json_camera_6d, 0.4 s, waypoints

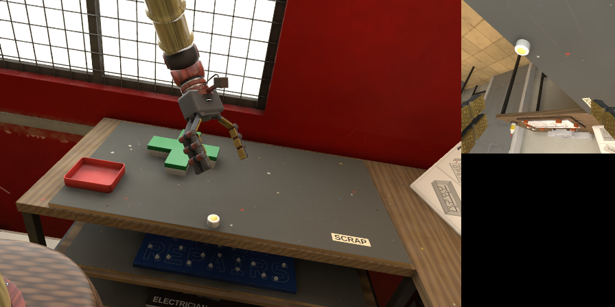R -10 26 729, 38 92 -10, 61 -17 77, 132. Camera 546, 13 -84 -52
{"arm": {"position": [-0.010, 0.026, 0.729], "rotation": [-0.692, 0.355, 0.629, 0.612, -0.173, 0.771], "gripper": 0.132}}

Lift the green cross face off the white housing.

{"arm": {"position": [-0.076, -0.040, 0.830], "rotation": [-0.699, -0.091, 0.709, 0.709, -0.211, 0.673], "gripper": 0.132}}
